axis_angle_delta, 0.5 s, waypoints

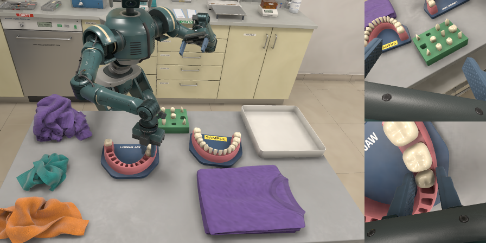R 551 -405 66, -2 2 -100, 94 34 -1, 29. L 372 73 275, 36 -82 -44, -90 -18 -39, 110. Base. Camera 1112 -986 870, -45 64 -62, 77 63 8

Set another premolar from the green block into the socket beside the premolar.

right position: -0.1 0.1 2.8; rotation: 0.72 0.69 -0.08 0.1; gripper: 3.0
base: 0.0 0.0 0.0
